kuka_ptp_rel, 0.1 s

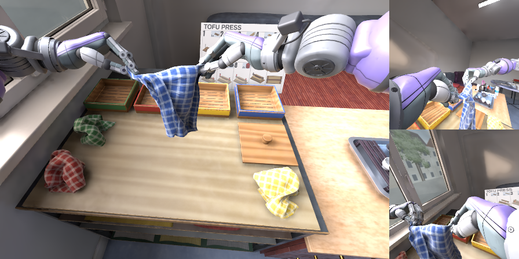R joints 135 54 -112 116 67 -12 87, 530 -19 332, -4 80 -60, 97 18 18, 0, tips 15 45 123, 21 52 126, 3 45 124, -13 47 121. L joints 90 63 -58 94 147 -51 -28, 510 141 331, -23 -78 -58, -71 54 -44, 0, tips 14 -47 124, 22 -52 126, 4 -49 127, -13 -47 122. Torso joints 404. Base. Head 0 50. Camera 172 0 540, 64 0 -77, 0 -100 0

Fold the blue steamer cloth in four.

R: GRIP(0.1)
L: PTP_REL {A1 0.03, A2 0.02, A3 -0.04, A4 0.05, A5 0.00, A6 0.04, A7 0.01}
